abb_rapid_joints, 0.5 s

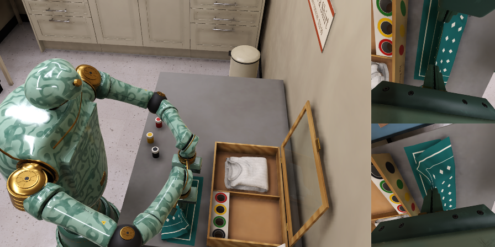R joints 83 22 -96 92 105 -87 7, 467 -47 97, 0 12 -99, -100 0 0, 2. L joints 60 22 -64 94 99 -116 7, 469 68 97, 0 -13 -99, -100 5 -1, 2. Torso joints 352. Base. Camera 579 -725 1261, -10 69 -72, 99 13 -1
T_ROB_R: MoveAbsJ [83.5,21.8,-96.3,91.9,104.8,-86.8,6.8], vmax, fine, tool0;
T_ROB_R: g_MoveTo 1.7;
T_ROB_L: MoveAbsJ [60.0,21.6,-64.1,93.6,99.0,-116.1,7.4], vmax, fine, tool0;
T_ROB_L: g_MoveTo 1.7;
Set_torso [352.1];
Set_base [0.0,0.0,0.0];

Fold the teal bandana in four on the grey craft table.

T_ROB_R: MoveAbsJ [86.4,23.0,-96.3,96.2,107.6,-88.8,10.4], vmax, fine, tool0;
T_ROB_R: g_MoveTo 0.0;
T_ROB_L: MoveAbsJ [61.9,22.7,-63.9,97.7,103.7,-119.9,12.7], vmax, fine, tool0;
T_ROB_L: g_MoveTo 0.0;
